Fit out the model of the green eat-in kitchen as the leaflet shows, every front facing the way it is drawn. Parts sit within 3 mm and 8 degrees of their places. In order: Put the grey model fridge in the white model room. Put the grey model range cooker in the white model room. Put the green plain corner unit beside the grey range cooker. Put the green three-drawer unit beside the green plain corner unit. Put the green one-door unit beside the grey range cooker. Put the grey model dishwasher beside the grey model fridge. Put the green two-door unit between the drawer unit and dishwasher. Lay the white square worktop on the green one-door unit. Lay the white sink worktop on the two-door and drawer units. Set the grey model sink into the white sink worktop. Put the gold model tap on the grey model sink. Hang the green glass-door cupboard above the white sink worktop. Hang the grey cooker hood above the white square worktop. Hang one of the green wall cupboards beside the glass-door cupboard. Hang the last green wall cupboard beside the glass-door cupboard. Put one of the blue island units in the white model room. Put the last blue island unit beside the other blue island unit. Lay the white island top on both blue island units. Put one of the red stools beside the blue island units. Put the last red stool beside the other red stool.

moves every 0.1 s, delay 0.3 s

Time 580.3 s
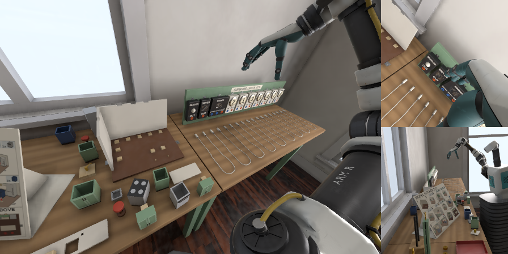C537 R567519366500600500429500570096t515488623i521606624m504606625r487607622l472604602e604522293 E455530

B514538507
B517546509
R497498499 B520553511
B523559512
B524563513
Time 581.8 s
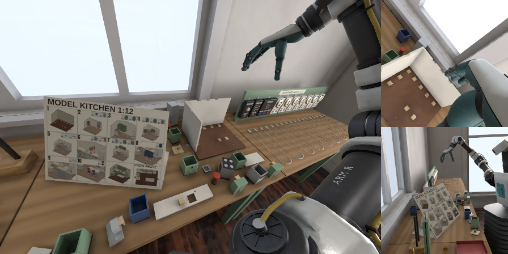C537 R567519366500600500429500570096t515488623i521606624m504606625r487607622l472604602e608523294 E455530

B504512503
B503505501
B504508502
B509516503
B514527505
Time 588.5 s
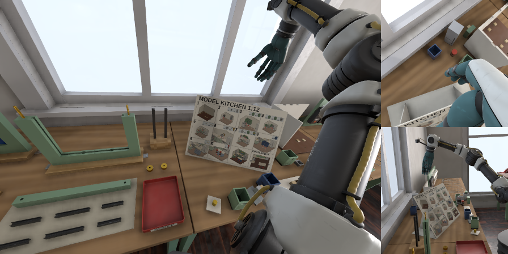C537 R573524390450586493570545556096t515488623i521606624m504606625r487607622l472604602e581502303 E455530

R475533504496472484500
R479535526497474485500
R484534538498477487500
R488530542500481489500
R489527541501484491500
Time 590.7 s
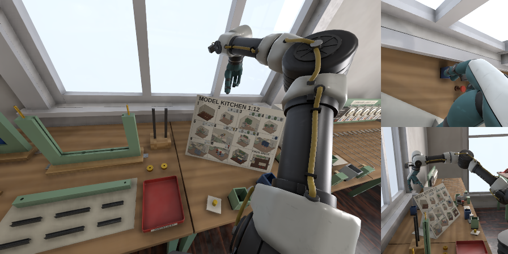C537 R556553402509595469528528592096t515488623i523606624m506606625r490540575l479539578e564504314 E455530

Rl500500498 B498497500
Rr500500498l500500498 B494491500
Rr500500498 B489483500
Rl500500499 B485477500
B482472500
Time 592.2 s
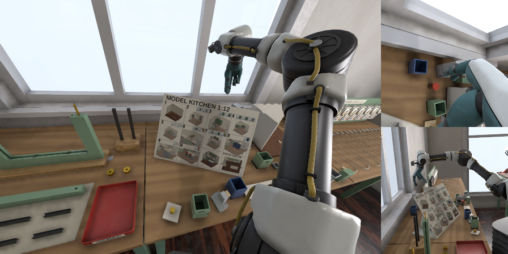C537 R556553402508595469528528592096t515488623i523606624m506606625r490540566l478539559e562504314 E455530

B495493500
R499498497501500500500 B498496500
B498493500
B495485500
B492477500
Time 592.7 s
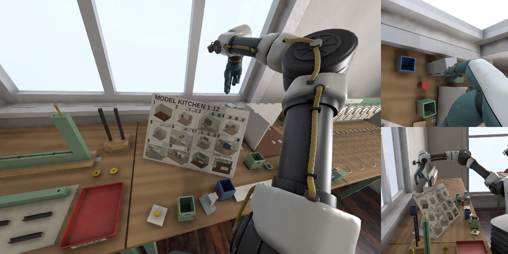C537 R555553402508595469528528592096t515488623i523606624m506606625r490540566l478539559e563504314 E455530

B490470500
B488465500
B486460500
B485458500
B486457500
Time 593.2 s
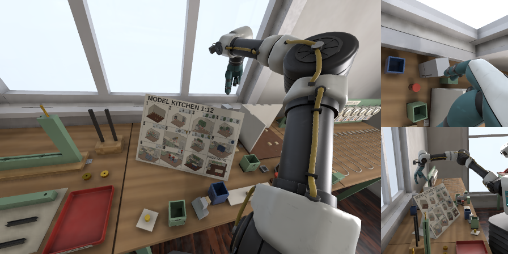C537 R557553403508595469528527592096t515488623i523606624m506606625r490540566l478539559e564505314 E455530

B486457500
B486459500
B487462500
B489467500
B491473500
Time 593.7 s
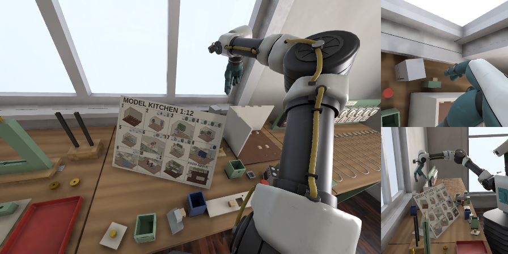C537 R556553402508595469528527592096t515488623i523606624m506606625r490540566l478539559e563505313 E455530

B493479500
R498497497 B495486500
hold
hold
hold
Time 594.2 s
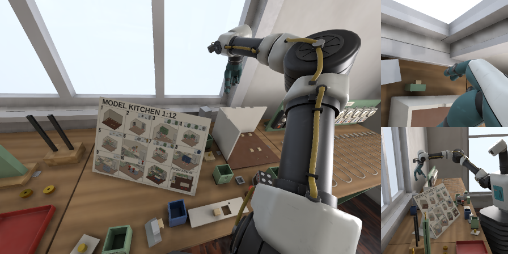C537 R556553402508595470528527592096t515488623i523606624m506606625r490540566l478539559e563504313 E455530

hold
hold
hold
hold
hold
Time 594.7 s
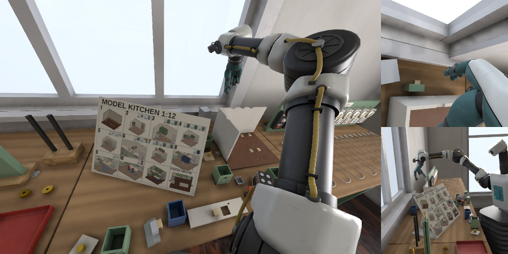C537 R556553402509595470528527592096t515488623i523606624m506606625r490540566l478539559e565504314 E455530

hold
R491506500501493496500t500511501i500485501m500488500
R481514503502486492500
R472520505504479488500t500513501m500488500
R470519505506475487500t500505500m500495500
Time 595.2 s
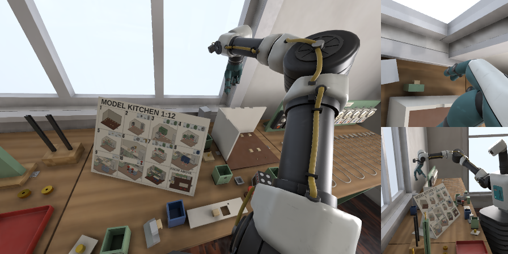C537 R556553402509595470528527592096t515488623i523605625m506606625r490540566l478539559e565504314 E455530

R470519504508472486500t500504500i500498500m500499500
R473518503510471486500t500512500i500494500m500495499r500501498l500501498
R475520503511471487500t500505500i500498500m500497500r500501500l500501500
R478521502512472489500t500498500i501502500m500499500r500500501
R481522502511475492500
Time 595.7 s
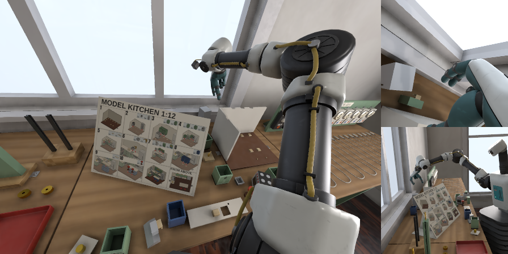C537 R544562406537592487495516599072t515503624i523589625m506592625r490540566l478539559e564504314 E455530

R486521501510479494500i500502500
R491519500508484495500
R495516499506489497500
R498509499503494499500
hold
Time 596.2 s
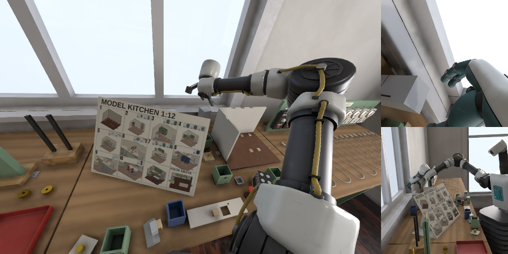C537 R535573409550584522457503590071t515504625i524590625m506590625r490540566l478540559e574514316 E455530

hold
hold
hold
hold
R501497500
hold
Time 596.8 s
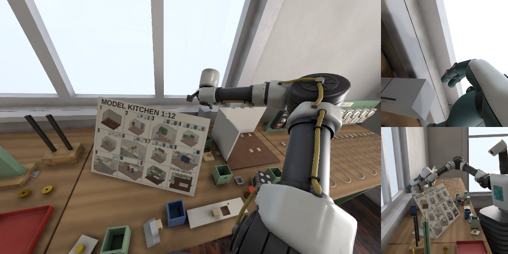C537 R534577409549582528450500587071t515504625i523590625m506590625r490540566l478540559e579521317 E455530

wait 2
R500505498
R500512498
R500517498501500499500
R500517498
R499516498
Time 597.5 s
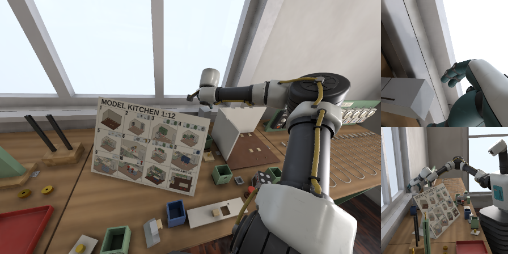C537 R534577410549582528450500587071t515504625i523590625m506590625r490540566l478540559e579521317 E455530

R499513498
R500510498
R500508498
hold
hold
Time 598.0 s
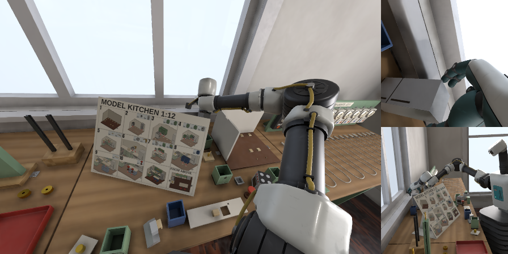C537 R534586410550581529450500587071t515504625i523590625m506590625r490540566l478540559e579525319 E455530

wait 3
R500498498
hold
hold
Rt500504500i500495500m501495500
hold
Rt500504500i500495500m500495500
Rt500504500i500495500m500495500
